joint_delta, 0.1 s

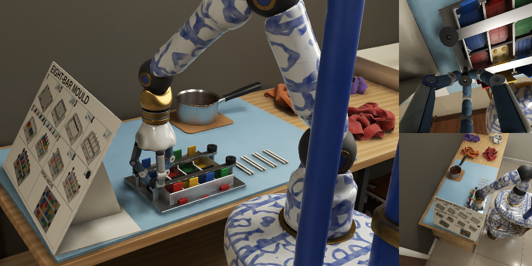R joints -69 19 -38 122 17 44 157, 363 212 73, 0 0 -100, -73 -68 0, 19, tips 0 -17 146, 16 5 146, -14 12 146. Torso joints 445. Base. Camera -595 789 701, 74 -53 -41, -57 -82 4

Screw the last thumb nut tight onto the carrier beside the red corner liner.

R497496498499496504505499t500499500i501501500m499500500 B500500500
